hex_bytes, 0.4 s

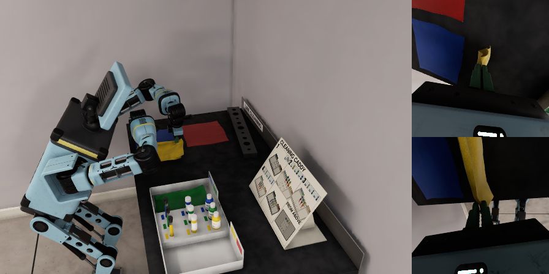R -354 1077 1669, -7 96 28, 24 29 -93, 6. L -176 1077 1716, -8 96 26, 24 28 -93, 2. Base. Camera 1216, -1 53 85, 100 2 0

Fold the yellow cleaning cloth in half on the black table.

7F894887C7F27FC801F647FB95287B7FB80C7FCF8F800800800
